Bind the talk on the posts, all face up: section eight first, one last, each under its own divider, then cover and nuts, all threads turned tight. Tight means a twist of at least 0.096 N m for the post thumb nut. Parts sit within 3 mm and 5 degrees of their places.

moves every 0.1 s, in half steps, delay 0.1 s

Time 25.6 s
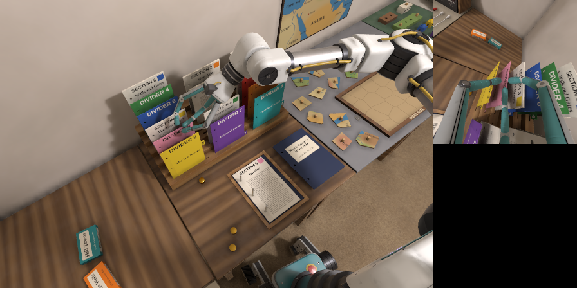C557 R459646361427564475460491591020t500484700i514508699m486508700e604606375

hold
hold
R499498498
hold
hold
R498510497
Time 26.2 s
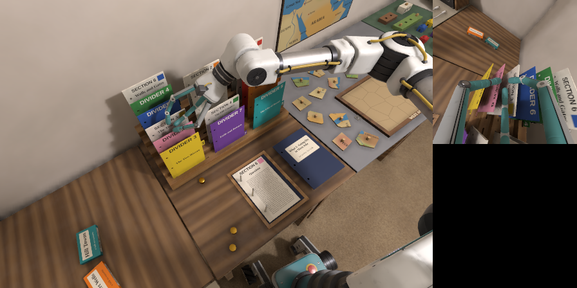C557 R455645362426563476459487590020t500484700i514508699m486508700e600607375

R499524494
R499538494
R499542494
R500540496
R498532497t500503500i498499500m503498500
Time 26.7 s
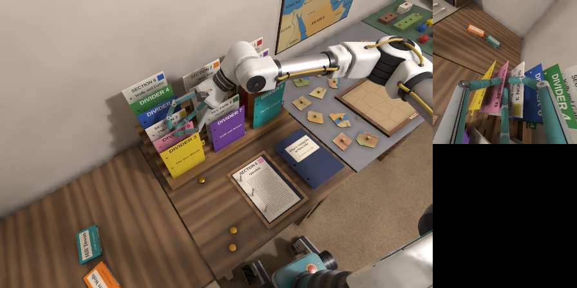C557 R455651361426563476459487590020t500484700i514508699m486508700e600610375

R498518497t500505500i496498500m505497500
Rt500505500i496498500m505497500
Rt500505500i496498500m505497500
Rt500505500i496498500m505497500
Rt500505500i496498500m505497500
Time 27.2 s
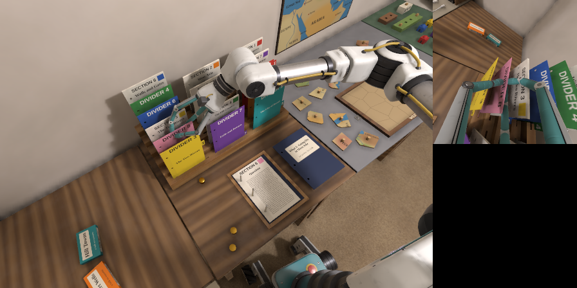C557 R455655361426563476459487590007t500491700i509505699m492505700e600612374

Rt500501500i496498500m505497499
Rt500500499i495497500
Ri495497500
Rt500510497i491495496m510493496
Rt500518494i483490491m520488490
Rt500523491i475486486m528484485
